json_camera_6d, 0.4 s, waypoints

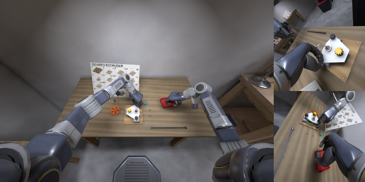R 251 105 702, 0 64 77, -94 -26 22, 10, tips 17 29 107, 18 65 108, 6 43 74, -10 40 66, -21 39 60. L -3 107 775, 0 64 77, -82 -43 36, 19, tips 15 -28 125, 24 -62 127, 6 -62 125, -10 -43 56, -22 -42 50. Base. Head 0 50. Camera 733, 0 -64 -77
{"right": {"position": [0.251, 0.105, 0.702], "rotation": [-0.336, 0.722, -0.605, -0.942, -0.257, 0.216], "gripper": 0.010, "thumb": [0.017, 0.029, 0.107], "index": [0.018, 0.065, 0.108], "middle": [0.006, 0.043, 0.074], "ring": [-0.010, 0.040, 0.066], "little": [-0.021, 0.039, 0.060]}, "left": {"position": [-0.003, 0.107, 0.775], "rotation": [-0.567, 0.635, -0.526, -0.824, -0.433, 0.365], "gripper": 0.019, "thumb": [0.015, -0.028, 0.125], "index": [0.024, -0.062, 0.127], "middle": [0.006, -0.062, 0.125], "ring": [-0.010, -0.043, 0.056], "little": [-0.022, -0.042, 0.050]}, "base": [0.000, 0.000, 0.000], "head": [0.000, 0.873]}

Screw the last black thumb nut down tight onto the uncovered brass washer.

{"right": {"position": [0.251, 0.105, 0.702], "rotation": [-0.336, 0.723, -0.604, -0.942, -0.256, 0.217], "gripper": 0.010, "thumb": [0.017, 0.029, 0.107], "index": [0.018, 0.066, 0.108], "middle": [0.006, 0.043, 0.074], "ring": [-0.010, 0.040, 0.065], "little": [-0.021, 0.039, 0.060]}, "left": {"position": [-0.001, 0.106, 0.771], "rotation": [-0.229, 0.747, -0.624, -0.973, -0.176, 0.148], "gripper": 0.035, "thumb": [0.015, -0.021, 0.125], "index": [0.024, -0.072, 0.126], "middle": [0.006, -0.070, 0.125], "ring": [-0.010, -0.041, 0.058], "little": [-0.022, -0.040, 0.053]}, "base": [0.000, 0.000, 0.000], "head": [0.000, 0.873]}
